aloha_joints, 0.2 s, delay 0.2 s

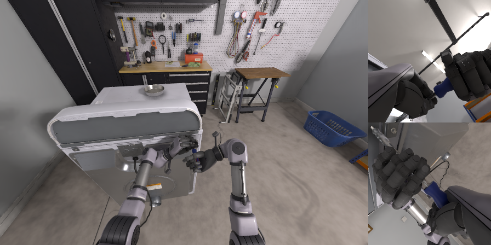R joints 40 -4 91 74 -112 118, 544 2 916, -25 94 23, 7 26 -96, 0, tips 20 64 106, 21 40 65, 5 41 70, -11 34 58, -27 36 54. L joints 47 -5 45 123 -78 -96, 637 -61 903, 17 -98 -2, -1 2 -100, 0, tips 11 -44 123, 20 -45 124, 5 -50 125, -10 -43 120, -29 -54 110. Torso joints 262. Base. Head 0 40. Camera 243 -2 1385, 76 0 -65, 0 -100 0
[0.822, -0.082, 0.790, 2.140, -1.355, -1.672, 0.00, 0.011, -0.044, 0.123, 0.020, -0.045, 0.124, 0.005, -0.050, 0.125, -0.010, -0.043, 0.120, -0.029, -0.054, 0.110, 0.690, -0.074, 1.593, 1.288, -1.962, 2.063, 0.00, 0.020, 0.064, 0.106, 0.021, 0.040, 0.065, 0.005, 0.041, 0.070, -0.011, 0.034, 0.058, -0.027, 0.036, 0.054, 0.262, 0.000, 0.000, 0.000, 0.001, 0.698]

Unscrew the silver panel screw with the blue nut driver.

[0.839, -0.066, 0.782, 2.143, -1.360, -1.662, 0.00, 0.022, -0.083, 0.098, 0.018, -0.024, 0.112, 0.005, -0.039, 0.119, -0.011, -0.041, 0.119, -0.030, -0.050, 0.109, 0.734, -0.095, 1.546, 1.224, -1.996, 1.979, 0.00, 0.020, 0.067, 0.107, 0.021, 0.043, 0.061, 0.005, 0.041, 0.060, -0.012, 0.041, 0.061, -0.027, 0.036, 0.055, 0.263, 0.000, 0.000, 0.001, 0.001, 0.699]
